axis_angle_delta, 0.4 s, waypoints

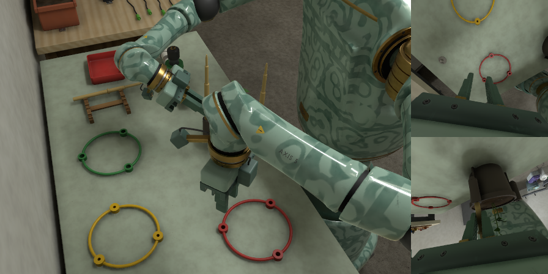R 415 -16 138, -77 29 -57, -35 -94 0, 11. L 433 308 204, 0 0 -100, -65 -76 1, 28. Base. Camera 546 719 793, -12 -69 -71, -98 18 0

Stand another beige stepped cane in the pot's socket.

right position: 0.0 0.0 -0.7; rotation: 0.05 -0.99 -0.16 0.1; gripper: 2.3
left position: 0.0 0.0 0.0
base: 0.0 0.0 0.0
